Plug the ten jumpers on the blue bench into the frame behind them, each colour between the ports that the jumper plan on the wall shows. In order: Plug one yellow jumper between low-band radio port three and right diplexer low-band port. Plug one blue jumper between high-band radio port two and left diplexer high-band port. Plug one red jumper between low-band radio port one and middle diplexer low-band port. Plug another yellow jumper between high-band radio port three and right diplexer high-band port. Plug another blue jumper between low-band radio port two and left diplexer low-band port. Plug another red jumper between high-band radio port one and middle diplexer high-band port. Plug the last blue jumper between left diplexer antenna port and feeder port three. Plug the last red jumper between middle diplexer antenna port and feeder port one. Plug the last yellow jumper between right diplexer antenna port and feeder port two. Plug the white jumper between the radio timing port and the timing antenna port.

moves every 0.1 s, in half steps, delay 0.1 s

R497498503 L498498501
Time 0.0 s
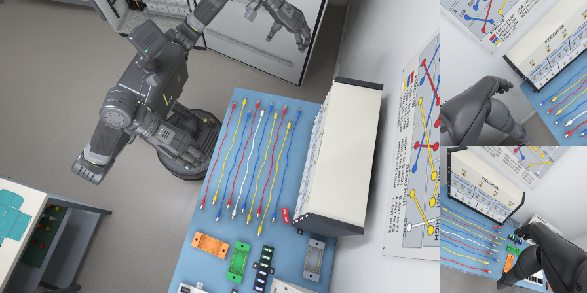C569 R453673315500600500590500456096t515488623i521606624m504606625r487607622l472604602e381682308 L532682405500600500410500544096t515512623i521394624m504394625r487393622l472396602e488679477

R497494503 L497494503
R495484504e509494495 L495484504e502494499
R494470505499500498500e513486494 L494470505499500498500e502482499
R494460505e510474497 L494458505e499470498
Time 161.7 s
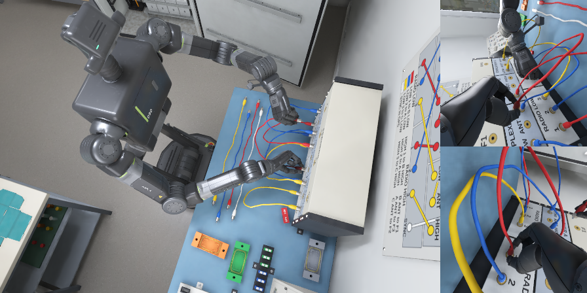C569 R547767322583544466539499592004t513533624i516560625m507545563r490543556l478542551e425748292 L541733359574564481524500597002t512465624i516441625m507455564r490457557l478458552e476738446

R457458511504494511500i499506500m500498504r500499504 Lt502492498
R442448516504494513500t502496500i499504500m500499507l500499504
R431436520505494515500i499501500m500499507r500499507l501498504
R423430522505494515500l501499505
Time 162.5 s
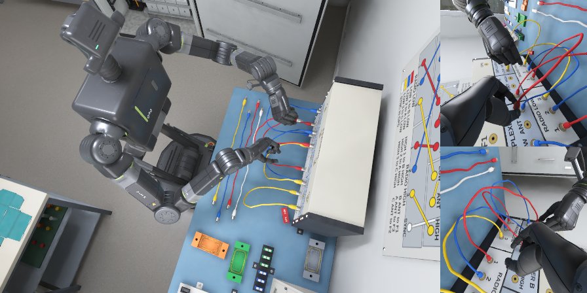C569 R521744329575561475532500595012t515528624i515566625m507543573r490541565l478540558e420747283 L541733359574564481524500597002t513466624i516441625m507455564r490457557l478458552e476738446

R447460445502510506500 L477496434
R455470418501514502500l501500501 L469496409e506508425
R461476403501516502500 L465498396500498500500
R462476401500518500500 L465498396
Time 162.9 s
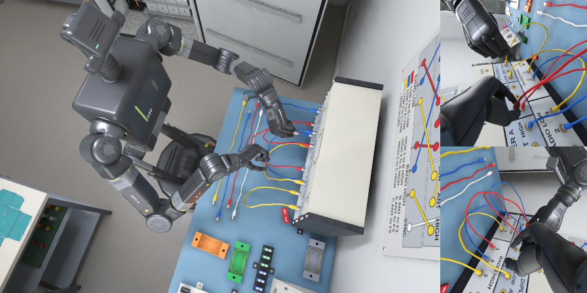C569 R510736314570564469540500592012t515528624i515566625m507543574r490540566l479539560e413744273 L535733341574564482524500597002t513466624i516441625m507455564r490457557l478458552e477740431

R462476401500520500500e451486457 L466498398e516482432
R464478405500518500500 L472502404e529464451
R465478408500518500500 L496514428t502490497e521470462
R468478413500518500500 L520528450t503489496i502510497
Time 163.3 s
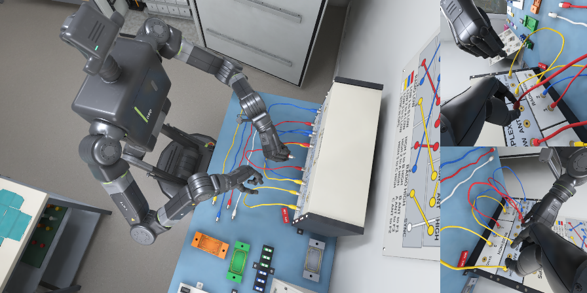C569 R502731292566564461552500585012t515528624i515566625m507543574r490540566l479539560e401740264 L531734321575564482523500597002t513466624i516441625m507455564r490457557l478458552e481735419

R475482434498514501500 L535536470t503487496i502511496m500500499r500500499
R482486457498508501500 L538534488t503486496i502513496l501500499
R490492482500504500500 L530526497t503485495i502515495r500499499
R496496495 L519516500t503486496i502513496
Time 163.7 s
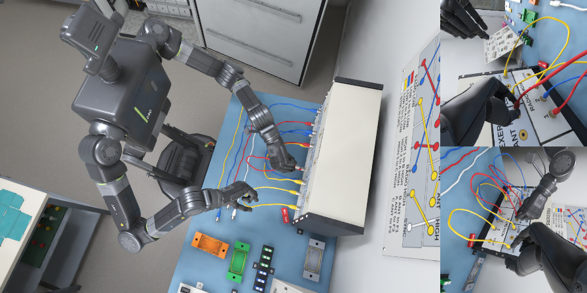C569 R498729282563564456558500582012t515528624i515566625m507543574r490540566l479539560e396737260 L538741317574564482523500597002t513465624i516441626m507455563r490458556l478458551e481734415

L509504501t502491498i501508498
R499498503 Lt502492498
Lm500500501r500500501l500500501
L499498503
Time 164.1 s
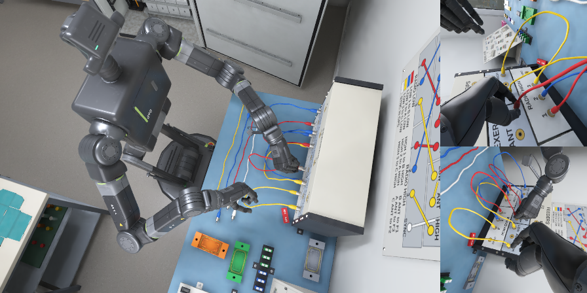C569 R498729281563564456558500582012t515528624i515566625m507543574r490540566l479539560e395737259 L539742316574564482524500597002t513465624i516441626m507455563r490457557l478458551e481734415

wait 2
R499498504 L499498504
hold
R499496504 L499498504
hold
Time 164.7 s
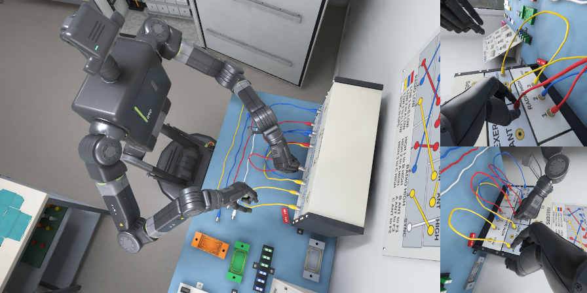C569 R498729282563564456558500582012t515528624i515566625m507543574r490540566l479539560e396737259 L540742317574564482524500597002t513465624i516441626m507455564r490457557l478458552e481734415

hold
hold
L505496503501502502500
L511496501501506502500
L515494502501506502500
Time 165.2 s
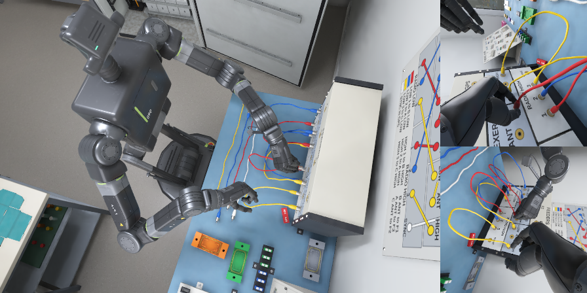C569 R498729282563564456558500582012t515528624i515566625m507543574r490540566l479539560e396737259 L540742317574565481525500597002t513465624i516441626m507455564r490457557l478458552e482733415

L513496500
L511496501499502498500
L506498500498500492500
L505500503494498481500
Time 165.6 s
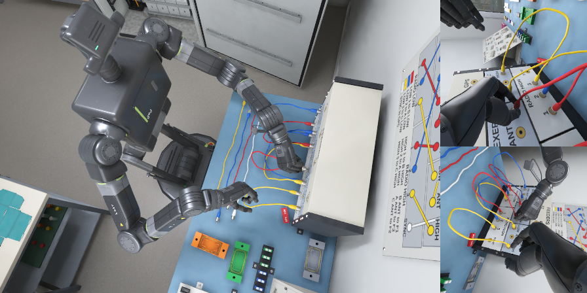C569 R498729282563564456558500582012t515528624i515566625m507543574r490540566l479539560e396737259 L543742316573565479527500596002t513465624i516441626m507455564r490457557l478458552e483731415

L504500505491496471500i501509497
L502500506490496469500t501490497i501511496
L502498506489498472500t501488496i502512495m500500499r500500499
Lt502486495i503513495l500500499
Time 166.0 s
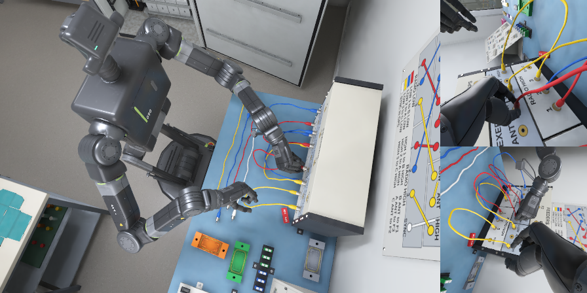C569 R498729282563564456558500582012t515528624i515566625m507543574r490540566l479539560e396737259 L544742316584549478525501597002t514465625i516442626m507455564r490457557l478458552e479737418

L503496503498498492500t502484495i502514495
Lt502483494i502516494
hold
hold
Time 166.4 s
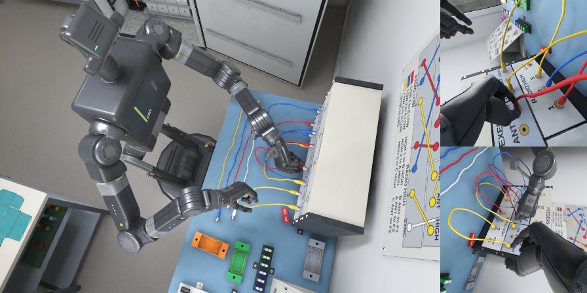C569 R498729282563564456558500582012t515528624i515566625m507543574r490540566l479539560e396737259 L544742316587544477525501597002t513465624i516442625m507455563r490457556l478458551e478738418

hold
L505496503500496500500
L506496500498490501500t504474490i505524490l501500501
L510496499497490499500t505465483i506533483
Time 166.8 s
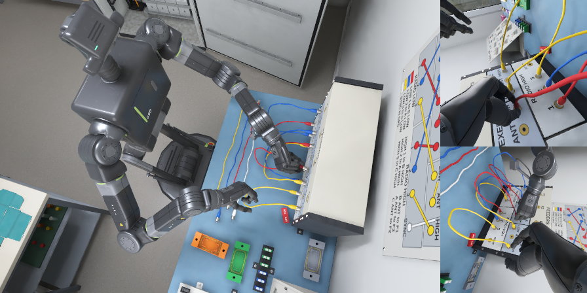C569 R498729282563564456558500582012t515528624i515566625m507543574r490540566l479539560e396737259 L544742316587545479522501597001t513465624i516442625m507455563r490457556l478458551e477739417

L515496500499492498500t505464482i507533482l501500500
L520496502
L524496503
L527498504t506465482
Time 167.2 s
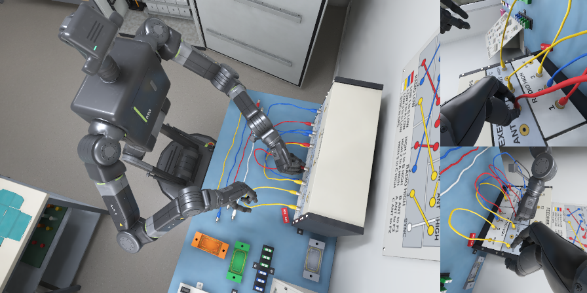C569 R498729282563564456558500582012t515528624i515566625m507543574r490540566l479539560e396737259 L545742315588544482520501598000t513464624i516443625m507455563r490457556l479458551e476739415

L527498504
Li506534481
hold
hold
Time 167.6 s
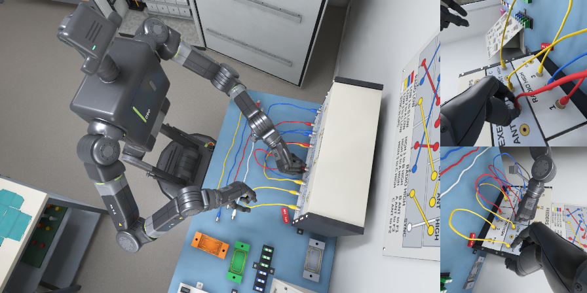C569 R497728282563564456558499582012t515528624i515566625m507543574r490540566l479539560e396737259 L545742315588544482520502598000t514464624i517443625m507455563r490457556l479458551e477738414

L518500505
L513500507t504473488i504527487
L506498505t501491497i501510497
L500498506t500501500i501500500
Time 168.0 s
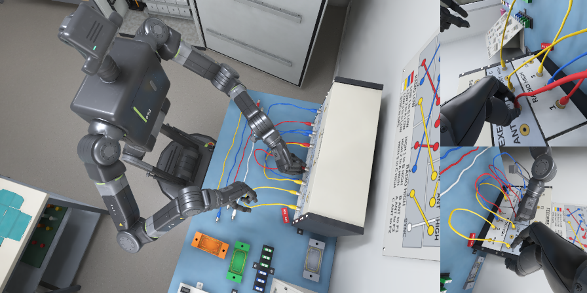C569 R498729282563564456558500582012t515528624i515566625m507543574r490540566l479539560e396737259 L545742315588544482520501598001t514464624i517442626m507455563r490457556l479458551e477739415

L497498505t500501500i500499500
L495496506t501501500i500499500
L488488508501502504500t501502500i500499500
L478478511503504510500i500499499
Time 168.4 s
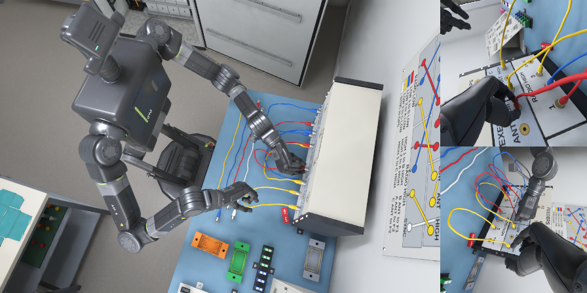C569 R499729282563564456558500582012t515528624i515566625m507543574r490540566l479539560e396737259 L545742316588544482519501598004t514466624i517439626m507455563r490457556l479458551e476740415

L463462516505506515500t500505500i499496499m500501504r500501502l500501501
L451456524505506517500i498496499m500502507r500503504l501502505
L451466538503496516500t501503500i499498500m500502507r500502506l500501504e513490527
Rt500501500i500499500 L456486552502484512500i499500500m500500505r500501503l500501503e502502533
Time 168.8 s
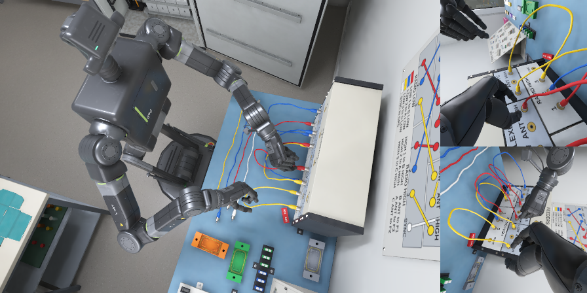C569 R498729282563564456558500582012t515528624i515566625m507543574r490540566l479539560e396737259 L537735319582553481523500597010t514471624i516435625m507457568r490459560l479460554e479737418

Rt500504499i500496499r500500499l500500499 L464506564501472508500m499499504r500500502l500500502e482522531
R497500503500502500500t500501500i500499500r500499500l500499500 L469520568499466504500m500500502r500500502
R492508501500510500500t500504499i500496499r500500499l500500499 L474526571498462501500m500500502l500500502
R485518500498520501500t501509498i501491498m500500497r500500497l500500498 L474528571498460501500r500500502
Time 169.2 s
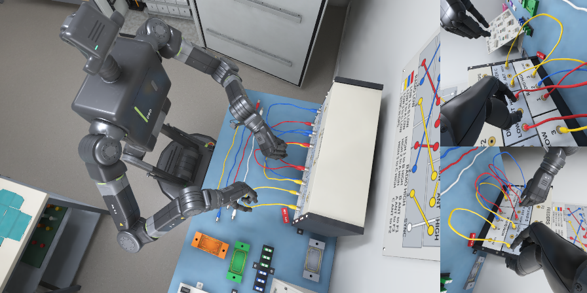C569 R498730281561564454560500580008t515530624i515563625m507543574r490540566l479539559e395738260 L529738335582558500499502600010t515471624i515435625m507457573r490460563l478460557e474743425

R479528500498528501500t500499501i500501501m499501500r500500501l500500501 L475528573498460501500r500500502l500500502
R475534500500534500500i499505501r500500501l500500501 L475528575500462500500r500500502
R472536498500538500500 L475528575500462500500
R472536496500540500500m500500501 L475528573499460503500l501501501
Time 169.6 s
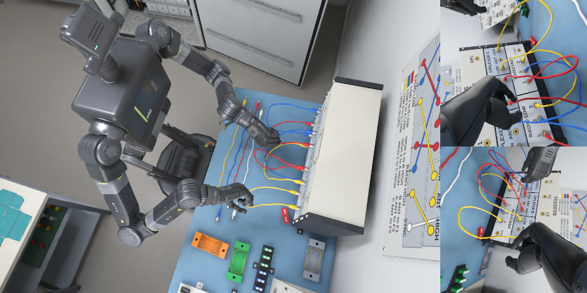C569 R493736280551565443575500567008t515530624i515563625m506544574r490540566l479539559e393742264 L524743348579558519475502597010t515471624i515435625m507457574r490460565l478460559e466749429

R472536496500538500500t500499500e490542549 L477528572499460503500
R472538496498538501500 L478526570500462500500
R473538496498538501500 L477528572500462500500
R475536493498538501500 L477528572498462501500
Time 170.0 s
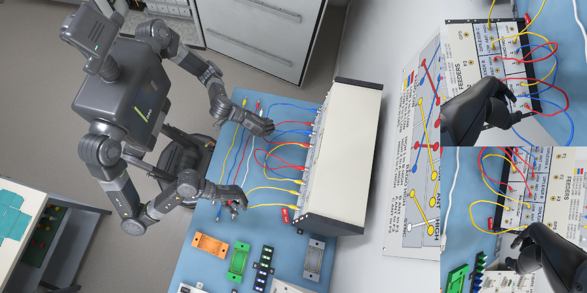C569 R487744279533564431590500544010t515529624i515564625m506544574r490540566l479539559e390751273 L519749364571559539449503586010t515471624i515435625m507457574r490460566l479461560e457755432

R475538493500538500500 L479528574499460503500
R473538494500538500500 L479526572501462502500
R473538494498538501500 L478528570501462502500
R475536493498538501500 L479530565501462502500
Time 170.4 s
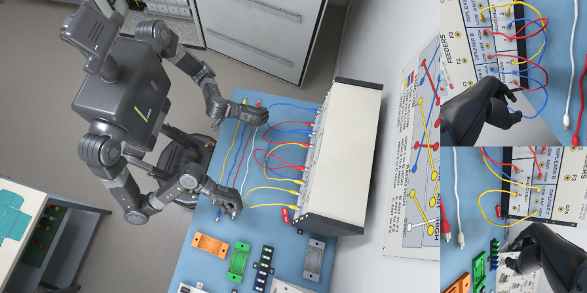C569 R480752277513565425598500517010t515529624i515564625m506544574r490540566l479539559e388757283 L514755380557560556428503569010t515471624i515435625m507457574r490460566l479461560e449759436

R473540496500538500500 L476534551499462503500e471510501
R471544501500538500500 L471540534497462505500e473510488
R464548507498538501500 L469544520497462505500
R462552512498538501500 L466544513497464505500
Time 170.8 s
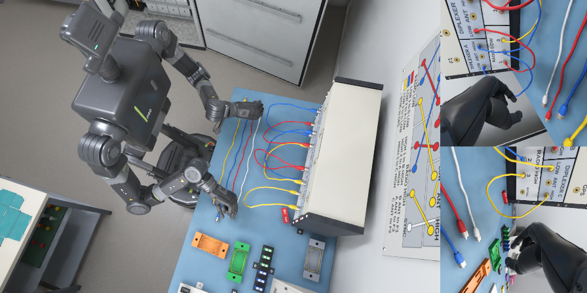C569 R474761276492565424599500490010t515529624i515564625m506544574r490540566l479539559e387761293 L507763390537563568412502547010t515471624i515435625m507457574r490460566l479461560e442761436

R462550512500530500500 L468542510499474504500
R464544511500522500500 L468538510499482504500
R469532510 L475528508
R480522509 L485518505
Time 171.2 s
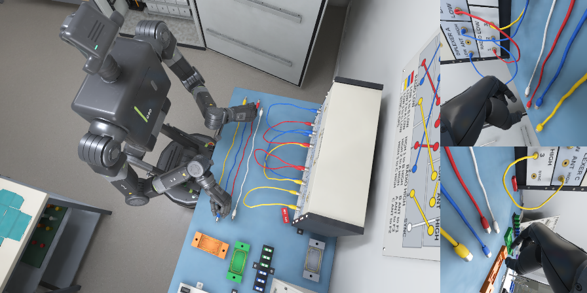C569 R465771279478564427595500470010t515529624i515564625m506544574r490540566l479539559e382763301 L500772393523564573405500530010t515471624i515435625m507457574r490460566l479461560e436763432

hold
hold
hold
R502500499
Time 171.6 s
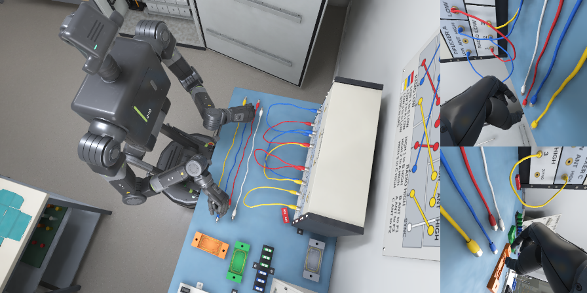C569 R463773279478564427595500470010t515529624i515564625m506544574r490540566l479539559e379763302 L499774393523564573405500530010t515471624i515435625m507457574r490460566l479461560e434764433

hold
L504500499
R500498500
hold
hold
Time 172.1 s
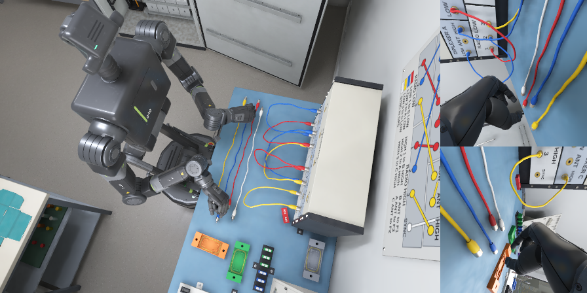C569 R463773279478564427596500470010t515529624i515564625m506544574r490540566l479539559e379763302 L499774393523564573405500530010t515471624i515435625m507457574r490460566l479461560e434764433

R500510500499502498500 L500510500499500498500
R500522500499502496500 L499522498498500494500
R500534500498502494500 L498534501498500492500
R498540501498500494500 L498540501498500492500
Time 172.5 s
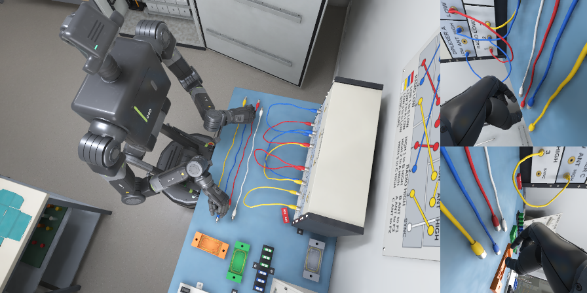C569 R463776279478564427595498469010t515529624i515564625m506544574r490540566l479539559e378763303 L499777393525564573405503530010t515471624i515435625m507457574r490460566l479461560e433764433

R498538501499500496500 L498538501
R501532502e490498495 L500530500
R503524501 L502522499
R502516499 L502516499
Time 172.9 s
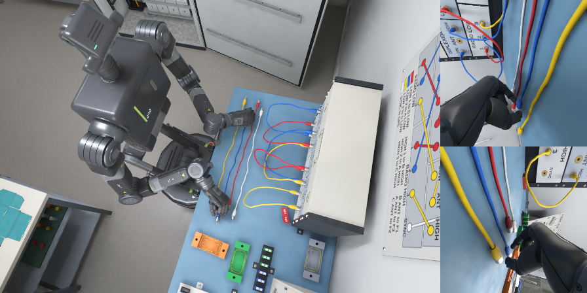C569 R463784279479564426595495469010t515529624i515564625m506544574r490540566l479539559e375763303 L499784393526564572405505530010t515471624i515435625m507457574r490460566l479461560e430764435

hold
hold
Rt502503500i500498500 Lt502498500i500502500
R502502499t502505500i500496500 Lt502496500i500504500
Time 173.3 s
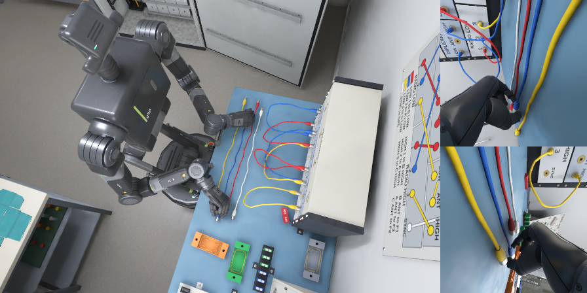C569 R463785279479564426595495469009t513530624i515564625m506544574r490540566l479539559e375763303 L499785393526564572405505530010t513471624i515435625m507457574r490460566l479461560e430764435

Rt502505500 Li500504500
Rt502505500i500496500 Lt502496500i500504500
Rt502505500i500495500 Lt502496500i501504500
Rt502505500i501495500 Lt502496500i501505500
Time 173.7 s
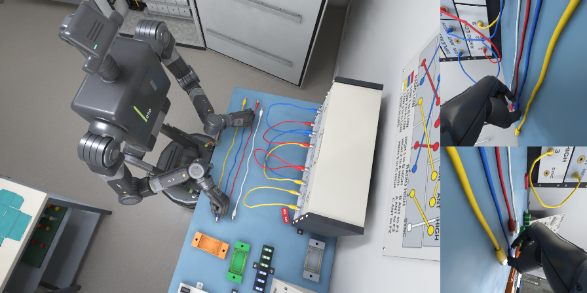C569 R463785279479564426595495469004t513534625i515561626m506544574r490540566l479539559e375763303 L499785393526564572405505530005t513468624i515440625m507457574r490460566l479461560e430764435

Rt502503499i500497499 Lt502496500i501505500
Rt502507497i501493497m500500499r500500499l500500499 Lt502497499i501504498
R500502500500500500500t503511496i502489496m500500497r500500497l501500497 Lt502493498i501507497m500500498r500500498l500499498
R500502500t503512497i502488496 Lt503489496i502511495m500500497r500500497l501500497
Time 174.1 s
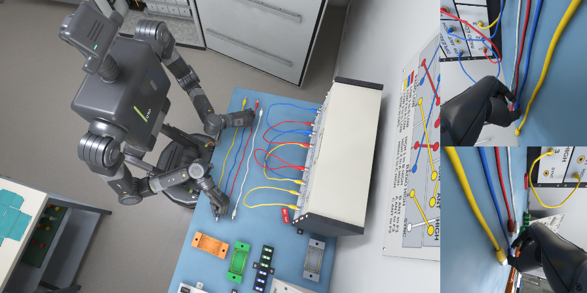C569 R463785279480564426595495469002t513535624i516560626m506544574r490540565l478539559e375763303 L499785393527564572405505530003t514467624i516441626m507457574r490460566l479461560e430764435

Rt502511497m500500497r500500497l501501497 Lt502489497i501510497m500500497r500500497l501500497
Rm500500497r500500497 Li501510497m500500497r500500497l501500497
Rm500500497l500500498 Lm500500497r500500497
Rm500500497r500500497l500500498 Lm500500497r500500497l500500498
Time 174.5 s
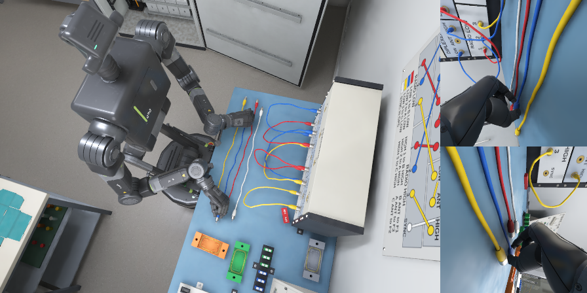C569 R463785279480564426595494469001t513536624i516560625m506544570r490540561l479540555e374763303 L499785393526564572405505530002t513466624i516442625m507457570r490460562l480461556e430764435

hold
Rm500500497r500501497l500501498 Lm500500497r500499497l500500498
hold
Rm500500497l500501498 Lm500500497l500499498
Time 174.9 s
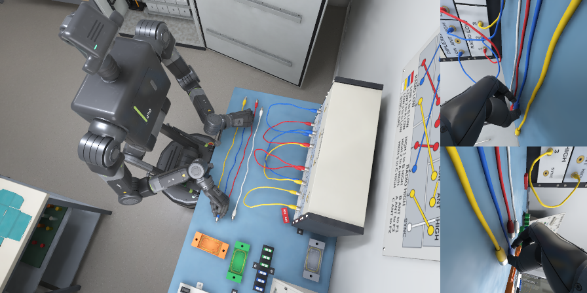C569 R463785279480564426595494469001t513536624i516560625m506544566r490541558l479541552e374763303 L499785393527564572405505530002t513466624i516442625m507456566r491459558l479461553e430764435

Rm500500497r500501499 Lr499499498
hold
Lm500499498r499499499l500499499
Rm500501499r499501499l500501500
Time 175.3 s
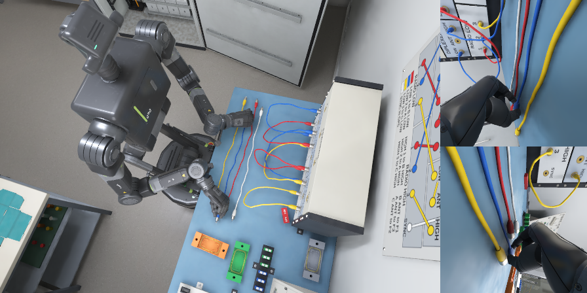C569 R463785279480564426595494469001t513536624i516560625m506544563r490542557l478541551e374763303 L499785393527564572405505530002t513466624i516442625m507456564r490458557l479460552e430764435

hold
R500498500t503512496i503486495r500501499 L502498499t503487496i502512496r500499499l500499500
R500482500t503514495i503484494 L500482500t503486495i503514495
R500462500 L500462500t502488496i502512496
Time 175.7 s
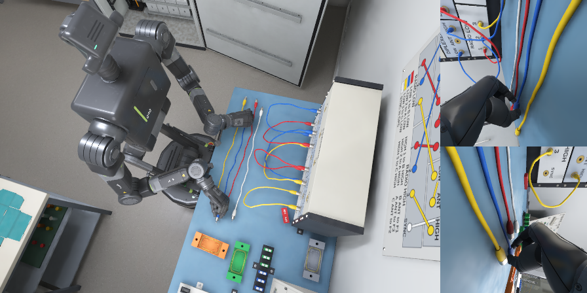C569 R463784279480564426595495469002t514536624i517559625m506545563r490543556l478542551e374763302 L499784393526564572405505530002t514466624i516442625m507455563r490457556l478458551e430764435

R508438498t501510497i501489496 L506438498t502492498i501507498r500499500e521496493
R514424498t501506498i500493498 L513424496t501494498i500506498m500500501e533496485
R522428495m500499501r499500501 L521428493r500500501
R522446495l501499501 L521446493l501501501
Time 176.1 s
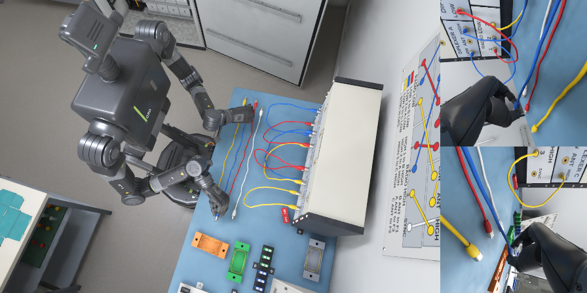C569 R465770279480564426595495469002t514535624i516560625m506545563r490543556l478542551e380763302 L501770392526564572405505530003t514466624i516442625m507455563r490457556l478458551e435763432

R515468495r500500501 L513470496m500500501
hold
L500498500
R499500503
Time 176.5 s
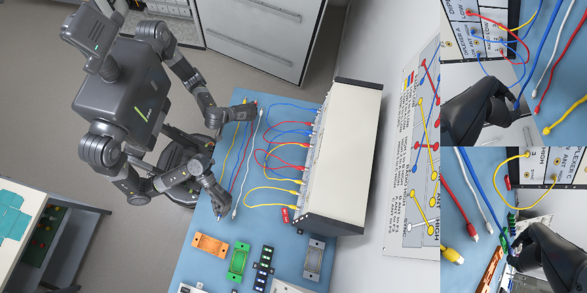C569 R467767278480564426595495469002t514535624i516560625m506544563r490542557l479541552e384763302 L502767391526564572405505530003t514466624i516442625m507456564r490457557l478459552e437763430

hold
hold
R502500499
R503502497
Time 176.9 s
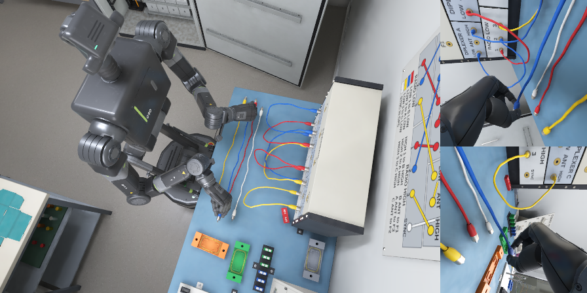C569 R467767278480564426595495469002t514535624i516560625m506544563r490542557l479541552e384763302 L502767391526564572405505530003t514466624i516442625m507455564r490457557l478459552e437763430

hold
hold
R501498502
hold
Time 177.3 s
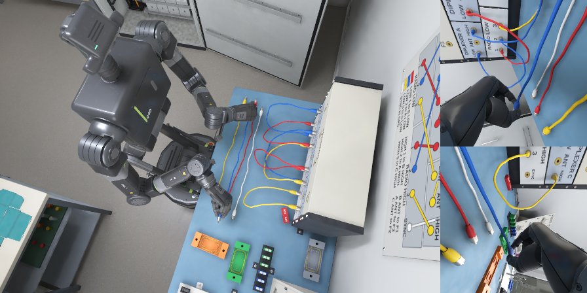C569 R467767278480564426595495469002t514535624i516560625m506544563r490542557l479541552e384763302 L502767391526564572405505530003t514466624i516442625m507455564r490457557l478459552e437763430

hold
hold
hold
hold
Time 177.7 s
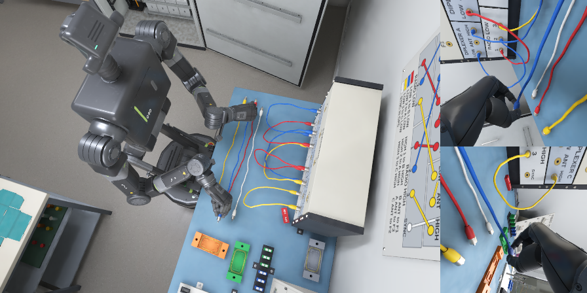C569 R467767278480564426595495469002t514535624i516560625m506544563r490542557l479541552e384763302 L502767391526564572405505530003t514466624i516442625m507456564r490457557l478459552e437763430

hold
hold
hold
R507486502500494500500 L507486496500508500500t500494499
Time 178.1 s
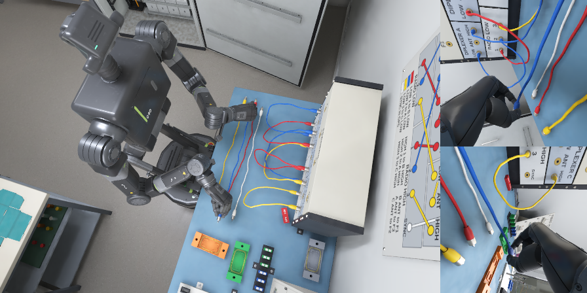C569 R467767278480564426595495469002t514535624i516560625m506544563r490542557l479541552e384763302 L502767391526564572405505530003t514466624i516442625m507456564r490457557l478459552e437763430

R516472505500486500500 L511472488500516500500
R530452507500476500500 L518452478500524500500
R539438511501468502500 L524440469500532500500
R543430511499462503500e538486461 L528432468502538499500
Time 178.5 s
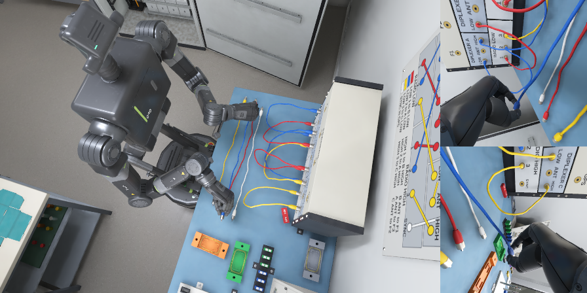C569 R472760279489564424598495481002t514535624i516560625m506544563r490542557l479541552e386763300 L505760387535564568410505542003t514467624i516442625m507456564r490457557l478459552e440762430

R543432516498462501500t500508498i502491497m500500501e540484460 L528434470503538501500t500492498i501507498
R545438522500462500500t500509498i502489497 L531444473501538502500t501491497i502509497
R547442529500462500500t501511497i502488496m500501500r500500499l500500499 L533456477501538502500t501489497i502510497m500500499r500500499l500499499
R549448535501462502500t502513496i502487496m500501499 L534470481500538500500t501488496i502512496
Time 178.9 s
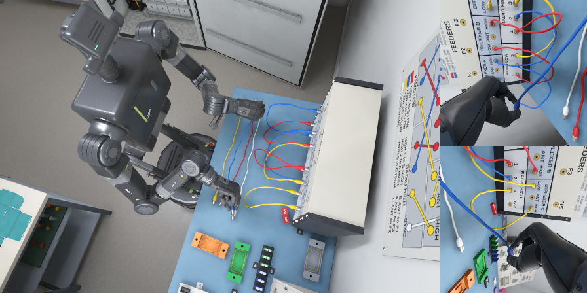C569 R482747283509564423600496509002t513535624i516559625m506544564r490542557l479541552e395760293 L512747381552564556425504566002t513466624i516442625m507455564r490457557l478459552e449759430

R551452541501462502500t502515495i502486495r500501499 L535478485500538500500t502487496i502513495
R551454543500462500500t502516494i502485494l500501500 L536482487500538500500t502485495i502515494
R549454543500462500500 L536482487500538500500
R549454541498462501500t503515495 L536482487500538500500
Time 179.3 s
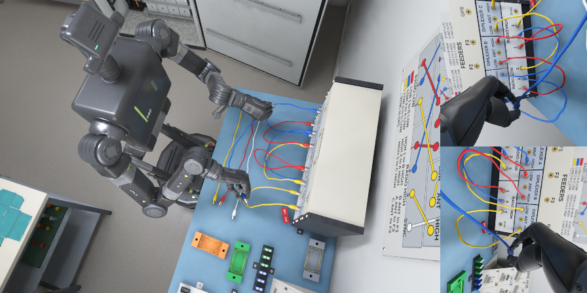C569 R493737291529563428593497536002t512536624i516558625m506545563r490543556l478542551e405756289 L520743376566563541445503584002t513466624i516442625m507456563r490457556l478458551e455756436

R548454539500462500500 L534484487503538501500
R550456539501462502500 L536482487503538501500
R550454539501462502500 L536480487500538500500
R550454539500462500500 L536482487500538500500
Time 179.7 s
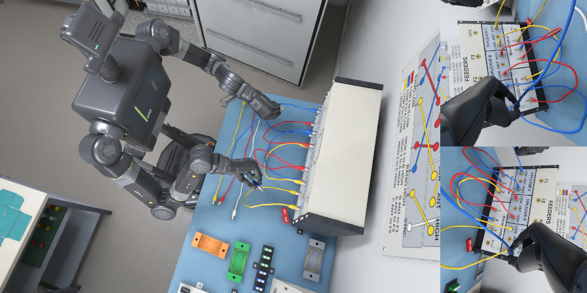C569 R504728300547564438580499559002t512535624i516558625m506545563r490543556l478542551e417751287 L528739373574563523470501595002t513466624i516442625m507456563r490457556l478458551e462751443

R550452539500460500500 L536482487500540500500
R547454537500462500500 L535482485501540502500
R547454537500462500500 L536480487501538502500
R550454539500462500500 L536482487501538502500
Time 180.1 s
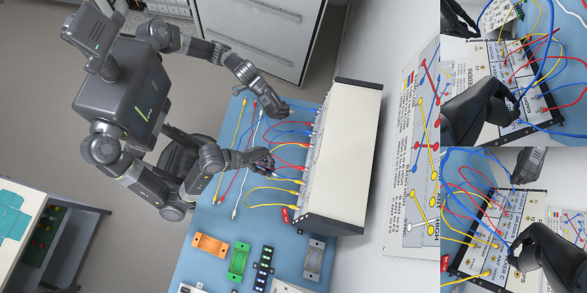C569 R516718309561564453561499579002t512535624i516558625m506545563r490543556l478542551e428743285 L536736369577564502498500600002t513466624i516442625m507456563r490457556l478458551e469743450

R547454537501462502500 L538488486501536502500
R544458534501466502500t504516495 L543502484500534500500
R536464528500470500500 L550518484498528501500
R522476518500480500500 L546530486500520500500t504485495i502514495
